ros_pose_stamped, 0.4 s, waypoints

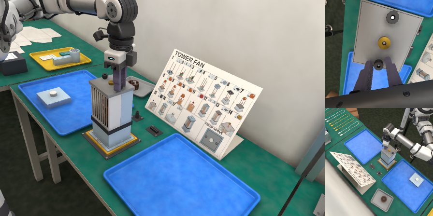R 527 -141 252, 0 0 -100, 97 24 0, 26. Base. Camera 36 -550 607, 74 38 -56, 52 -84 13
pose: {position: {x: 0.5272, y: -0.1413, z: 0.2518}, orientation: {x: 0.615, y: 0.788, z: -0.001, w: 0.002}}
gripper: {position: 0.0256}
base: {forward: 0.0000, left: 0.0000, turn_left: 0.000}

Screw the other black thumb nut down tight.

pose: {position: {x: 0.5273, y: -0.1414, z: 0.2517}, orientation: {x: 0.572, y: 0.820, z: 0.003, w: 0.004}}
base: {forward: -0.0001, left: 0.0001, turn_left: 0.000}
